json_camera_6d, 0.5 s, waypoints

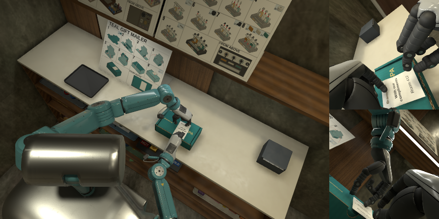R 71 128 1163, 38 -20 90, 41 -84 -36, 0, tips 15 37 124, 16 57 125, 6 44 74. L 81 69 1216, -11 52 85, -98 -21 0, 22, tips 15 -23 124, 15 -75 126, 7 -44 74. Base. Camera 1945, 5 -53 -85
{"right": {"position": [0.071, 0.128, 1.163], "rotation": [-0.833, -0.502, 0.233, 0.407, -0.840, -0.359], "gripper": 0.000, "thumb": [0.015, 0.037, 0.124], "index": [0.016, 0.057, 0.125], "middle": [0.006, 0.044, 0.074]}, "left": {"position": [0.081, 0.069, 1.216], "rotation": [-0.176, 0.830, -0.529, -0.978, -0.208, -0.001], "gripper": 0.022, "thumb": [0.015, -0.023, 0.124], "index": [0.015, -0.075, 0.126], "middle": [0.007, -0.044, 0.074]}, "base": [0.000, 0.000, 0.000]}

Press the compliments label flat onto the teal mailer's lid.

{"right": {"position": [0.109, 0.130, 1.164], "rotation": [-0.840, -0.481, 0.251, 0.490, -0.871, -0.030], "gripper": 0.000, "thumb": [0.016, 0.048, 0.122], "index": [0.017, 0.047, 0.123], "middle": [0.006, 0.044, 0.072]}, "left": {"position": [0.079, 0.063, 1.211], "rotation": [-0.187, 0.828, -0.529, -0.974, -0.227, -0.011], "gripper": 0.021, "thumb": [0.015, -0.022, 0.124], "index": [0.015, -0.073, 0.126], "middle": [0.006, -0.044, 0.074]}, "base": [0.000, 0.000, 0.000]}
